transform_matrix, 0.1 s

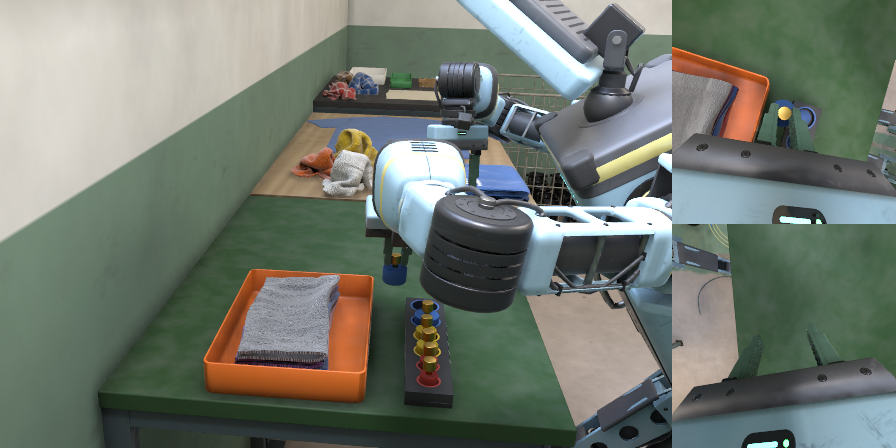R 345 -246 156, -4 14 -99, 94 34 1, 61. L 442 45 113, 8 -48 -87, -99 -15 -1, 17. Base. Camera 395 1073 530, 13 -93 -33, -99 -15 2
right matrix: -0.337 0.941 -0.042 0.345 0.930 0.339 0.140 -0.246 0.146 0.008 -0.989 0.156; gripper: 0.061
left matrix: 0.123 -0.989 0.082 0.442 -0.862 -0.148 -0.485 0.045 0.492 -0.011 -0.871 0.113; gripper: 0.017
base: 0.000 0.000 0.000

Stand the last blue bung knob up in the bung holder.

left matrix: 0.036 -0.999 0.026 0.410 -0.869 -0.044 -0.492 0.038 0.493 -0.005 -0.870 0.098; gripper: 0.000
